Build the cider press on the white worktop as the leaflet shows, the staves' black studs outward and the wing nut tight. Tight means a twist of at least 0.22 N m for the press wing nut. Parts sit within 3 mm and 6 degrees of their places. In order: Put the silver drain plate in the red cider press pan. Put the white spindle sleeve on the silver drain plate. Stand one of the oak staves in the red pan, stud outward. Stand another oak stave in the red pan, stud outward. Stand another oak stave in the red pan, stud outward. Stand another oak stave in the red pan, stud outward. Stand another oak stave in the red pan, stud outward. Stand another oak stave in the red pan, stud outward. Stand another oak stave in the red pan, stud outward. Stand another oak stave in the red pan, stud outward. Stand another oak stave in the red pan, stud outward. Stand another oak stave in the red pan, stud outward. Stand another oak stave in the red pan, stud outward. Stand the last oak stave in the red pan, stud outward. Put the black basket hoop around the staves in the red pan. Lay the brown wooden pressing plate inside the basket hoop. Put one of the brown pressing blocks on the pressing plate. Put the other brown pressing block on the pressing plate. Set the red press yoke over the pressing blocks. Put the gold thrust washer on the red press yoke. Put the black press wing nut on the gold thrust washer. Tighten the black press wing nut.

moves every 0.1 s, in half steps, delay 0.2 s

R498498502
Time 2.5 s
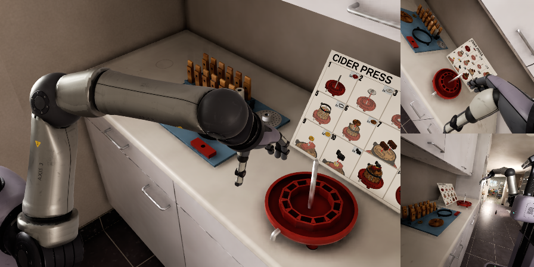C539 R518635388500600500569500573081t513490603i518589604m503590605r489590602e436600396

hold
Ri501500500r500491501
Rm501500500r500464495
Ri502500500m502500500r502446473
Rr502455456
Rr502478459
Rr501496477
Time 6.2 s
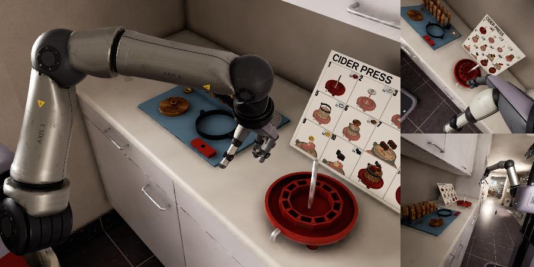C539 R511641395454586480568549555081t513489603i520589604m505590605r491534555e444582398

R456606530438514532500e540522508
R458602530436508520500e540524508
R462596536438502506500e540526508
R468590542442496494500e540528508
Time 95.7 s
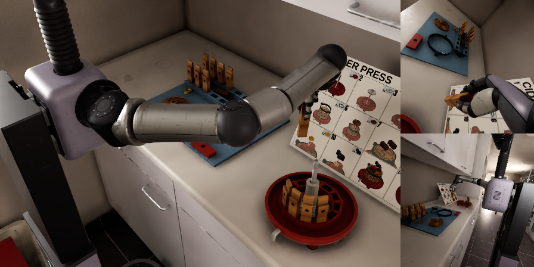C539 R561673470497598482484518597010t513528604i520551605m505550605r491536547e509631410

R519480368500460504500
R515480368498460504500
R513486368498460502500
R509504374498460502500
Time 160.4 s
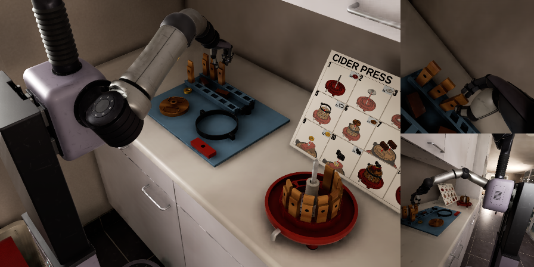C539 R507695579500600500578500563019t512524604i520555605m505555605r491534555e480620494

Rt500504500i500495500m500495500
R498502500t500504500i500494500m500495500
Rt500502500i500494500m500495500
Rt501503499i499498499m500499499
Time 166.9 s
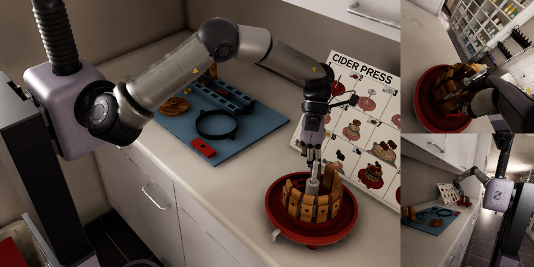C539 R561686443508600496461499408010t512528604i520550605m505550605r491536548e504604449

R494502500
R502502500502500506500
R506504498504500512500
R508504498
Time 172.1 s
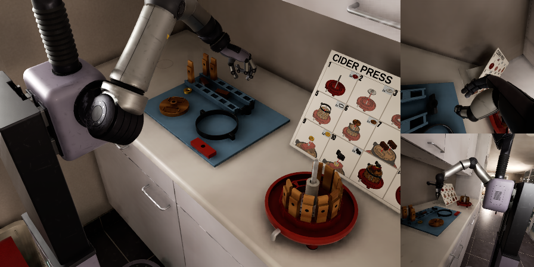C539 R521679539508600498598492480026t512520604i520559605m506558605r491534555e475597483

R459498588500454498500e510526516
R461498586502454498500e510528518
R461498586502454498500e502528522
R459500586502454498500e506534522
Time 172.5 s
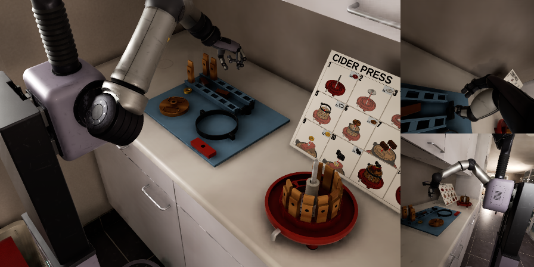C539 R514679555509600500599491508026t512520604i520559605m506558605r491534555e475602486

R459500586502454498500e510538522
R461506586502454498500e508544524
R463510586502454500500
R463518584502454500500e504558530
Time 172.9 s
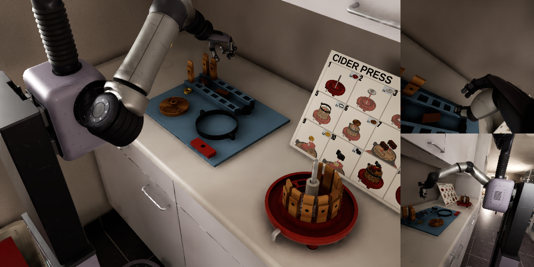C539 R507679570509600503593490535026t512520604i520559605m506558605r491534555e476608490

R464522578502458498500e504562528
R472532560502466498500
R482538540502478498500
R490530522502488500500
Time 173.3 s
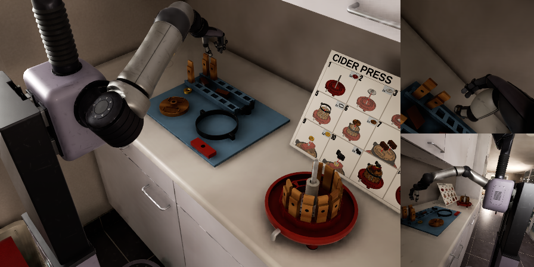C539 R501683584509599505581490558026t512520604i520559605m506558605r491534555e476619495

hold
hold
R498500498500500500500
hold
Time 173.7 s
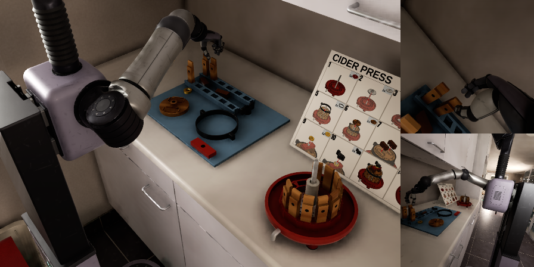C539 R500688587508599506578489562026t512520604i520559605m506558605r491534555e476623497

hold
R498508498
R498520498e512520500
R498534498
R500538498t501502500i500497500m500497500
R500540498t501505500i500494500m500495500
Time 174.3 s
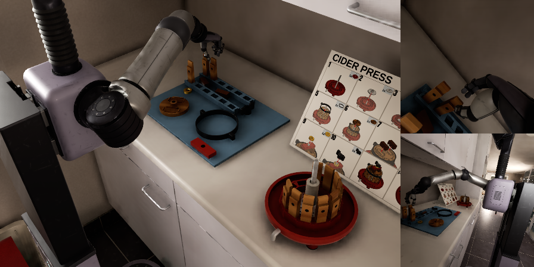C539 R500690587508599506578490562026t512520604i520559605m506558605r491534555e477625497

R498536498m500495500
R498524498t500504500i500494500m500495500
R498512498t500504500i500494500m500495500
Ri500494500m500495500
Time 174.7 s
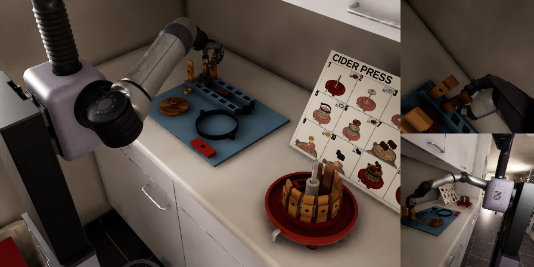C539 R500697587508599506578490562017t513525604i520553606m506554605r491534555e477629498

Rt500502500i500494500m500495500
Ri500498499m500499499
Rt500507498i499497498m500498498
Rt501512497i499496498m499497498r500500497
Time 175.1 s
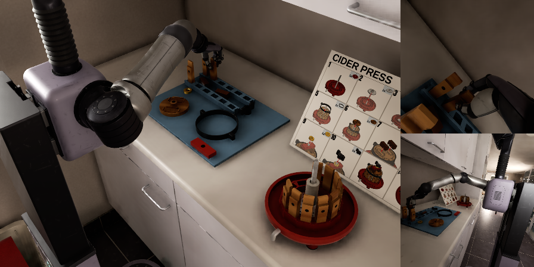C539 R500698587508599506578489562011t513525605i520549606m506549606r491534555e477629498

Rt501513496i499495498m499496498
Ri499494498m499495498
Ri499493498m500494498r500500498
Rr500500498
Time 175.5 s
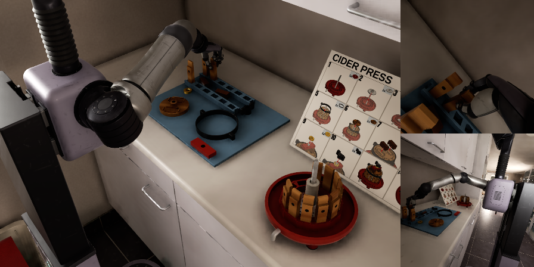C539 R500698587508599506578490562010t513527604i520549606m505550605r491534552e477629498

R498490500r500500498
R500470500
R502452492500502500500r500501498
R508444472500512500500
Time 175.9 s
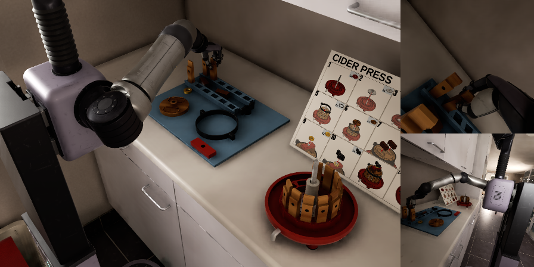C539 R500696587508599506578490562010t513527604i520549606m506549605r491534550e477628498

R516448448500522500500e520440470
R526456422500532500500r500501498
R535466404500540500500
R537476394502544500500
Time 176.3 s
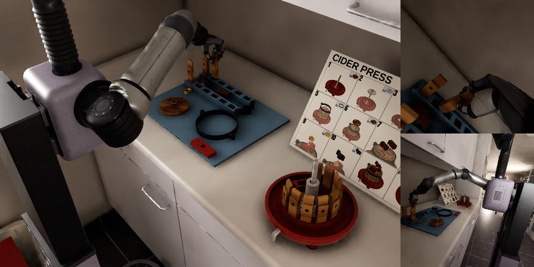C539 R503688579509599506584489553010t513527604i520549606m506549605r491535548e480618493

R537486390502546500500e520444452
R539490390502546502500
R541494390500546502500
R541494392500548500500
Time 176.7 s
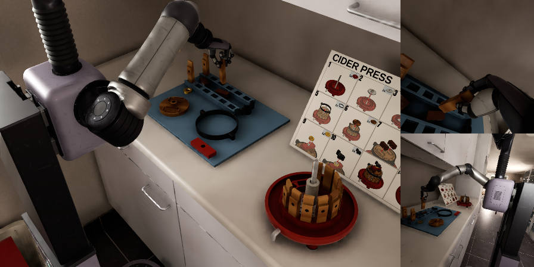C539 R511684558510599505596489526010t513527604i520549606m506549605r491536547e483607485

R537494392500548500500
R537494392500548500500e516470456
R539494392500546500500e520474452
R539494392500546500500e520478452
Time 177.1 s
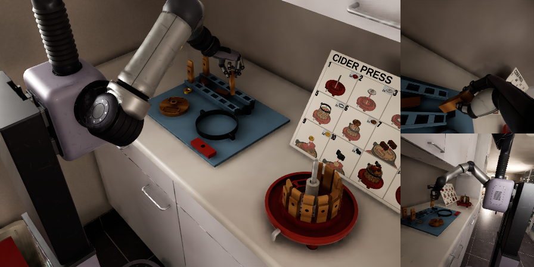C539 R517684542511599503599489501010t513527604i520549606m506549605r491536547e486600477

R539496392500546500500e516478452
R537494392502546500500e514480452
R537494392500546498500e514482452
R537494392500546498500e516484450
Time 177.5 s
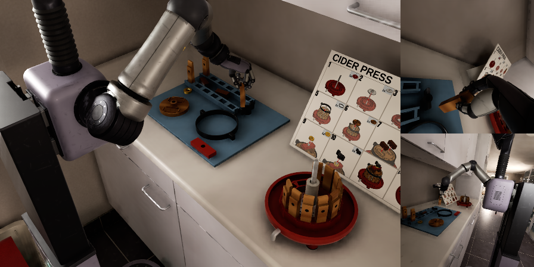C539 R524683522511599501596490473010t513527604i520549606m506549605r491536547e489596468

R539494394500546498500e516488450
R537494394502546500500
R539494394502546498500
R537494394500546498500
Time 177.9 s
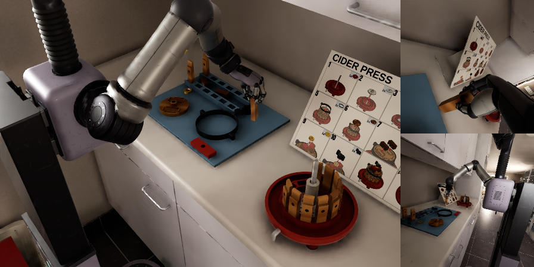C539 R531682503512599499584489447010t513527604i520549606m506549605r491536547e492594459

R537494394500546498500e514496448
R537494394500546500500e516500444
R537494394500546498500e516502444
R539494394500546498500e512502448
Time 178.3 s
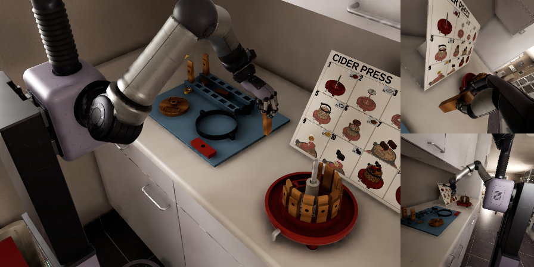C539 R538681484511599496566490426010t513527604i520549606m506549605r491536547e494593449

R537494394500546498500e512504448
R537494394500546498500e510506450
R537494396500544498500e510508452
R537494398500544498500t502511497r500501500e510510454
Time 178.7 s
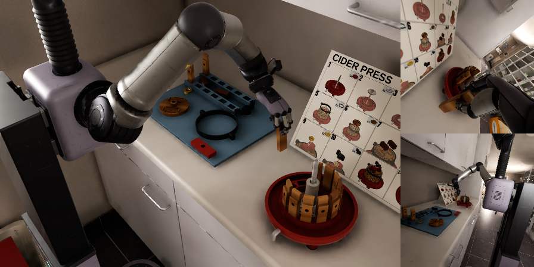C539 R545680465511599494543490410010t513527604i520549606m506549605r491536547e496593440

R533496404498540498500e510512460
R527498420498534498500e510512468
R518508440498526498500
R510524468
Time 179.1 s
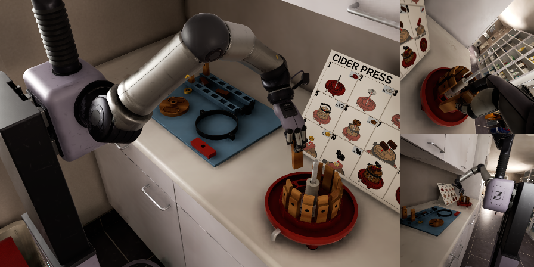C539 R551680448510599491519489402010t513527604i520549606m506549605r491537547e498595432

R504532488
R500524500
hold
hold
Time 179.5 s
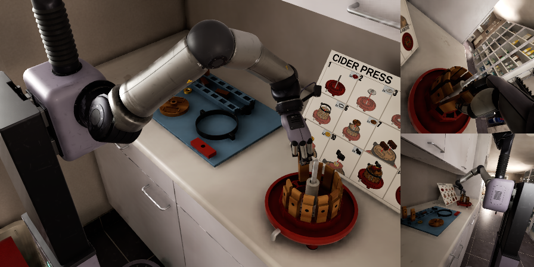C539 R553685443510599490513489401010t513527604i520549606m506549605r491537547e500598432

hold
R498500500504500500500
R498500500508500500500
R496502500
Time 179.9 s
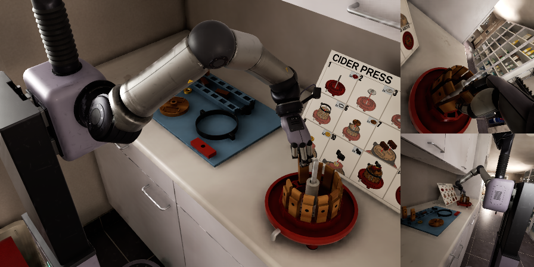C539 R553685444510599491513489401010t513527604i520549606m506549605r491537547e500598432

R496502498
R496504500
R496504500
R496504500
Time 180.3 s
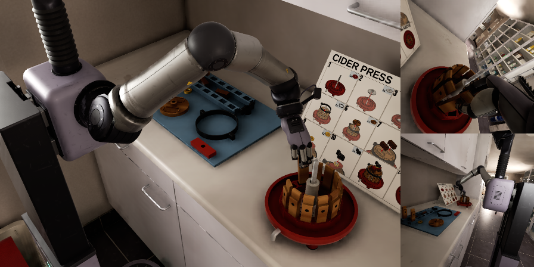C539 R553686443510599494513492401010t513527604i520549606m506549605r491537547e500598431

R494502500
hold
R496500500500500502500
R502502502500500508500
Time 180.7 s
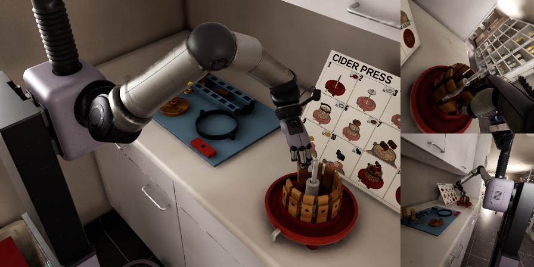C539 R552687443510599494513492401010t513527604i520549606m506549605r491537547e500598431

R508506502498500512500
R508504502498500512500
R504502502
hold
